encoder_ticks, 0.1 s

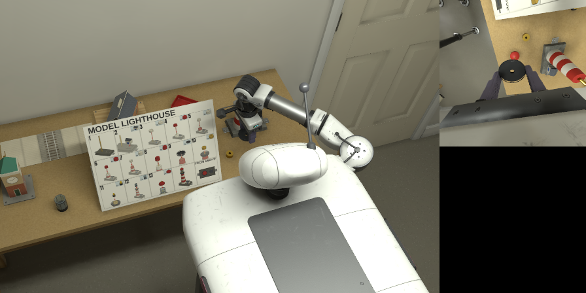R joints 85 110 -74 122 -71 97 -55, 600 -150 191, 1 -13 -99, 100 10 0, 52. Torso joints 633. Base. Camera -361 411 1548, 55 -27 -79, -35 -94 7
3012,3297,1205,3439,1239,3148,1421,52,633,0,0,2048

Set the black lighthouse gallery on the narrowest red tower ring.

3012,3297,1205,3440,1239,3148,1421,44,633,1,-10,2048
